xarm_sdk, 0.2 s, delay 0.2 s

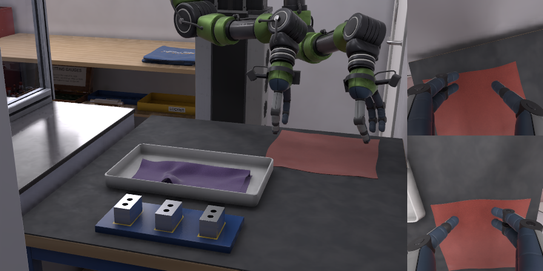R 445 255 71, -1 -1 -100, -100 0 1, 58, tips 0 -38 146, 12 37 146, -12 36 147. L 453 477 74, 2 27 -96, 95 -31 -7, 58, tips 0 38 145, 12 -37 146, -12 -37 147. Base. Camera 1707 438 493, -90 -27 -34, -29 96 0
right.set_servo_cartesian([445.4, 255.4, 71.4, 179.7, -0.3, -89.8])
right.set_gripper_position(389)
right.move_thumb(0.0, -38.2, 145.8)
right.move_index(11.5, 36.8, 146.4)
right.move_middle(-11.5, 36.5, 146.6)
left.set_servo_cartesian([453.0, 477.1, 73.6, -175.9, -15.3, 70.8])
left.set_gripper_position(388)
left.move_thumb(0.0, 38.0, 145.2)
left.move_index(11.5, -36.7, 146.3)
left.move_middle(-11.5, -36.8, 146.6)
base.move(0.0, 0.0, 0.0)

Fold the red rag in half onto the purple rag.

right.set_servo_cartesian([435.0, 270.2, 70.7, 179.5, -0.1, -89.8])
right.set_gripper_position(392)
right.move_thumb(0.0, -38.5, 145.9)
right.move_index(11.5, 37.1, 146.4)
right.move_middle(-11.5, 36.7, 146.6)
left.set_servo_cartesian([434.4, 466.4, 71.4, -179.3, 0.0, 90.3])
left.set_gripper_position(393)
left.move_thumb(0.0, 38.6, 145.1)
left.move_index(11.5, -37.0, 146.3)
left.move_middle(-11.5, -37.3, 146.5)
base.move(-0.1, 0.0, 0.0)
